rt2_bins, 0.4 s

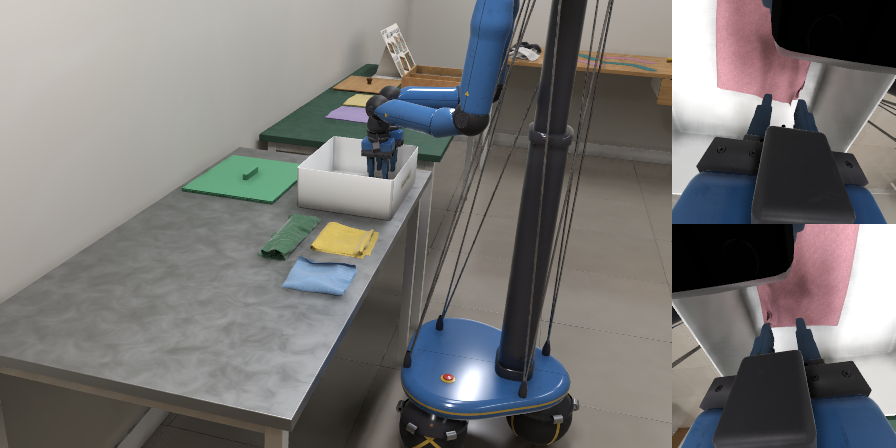R 370 -69 887, -3 11 -99, 100 -4 -3, 34. L 374 37 887, -4 -10 -99, -100 5 4, 34. Base. Camera -17 2152 1612, 22 -90 -38, -97 -25 4

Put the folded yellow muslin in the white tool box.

0 131 128 143 126 121 127 147 132 129 143 127 120 130 147 128 128 128
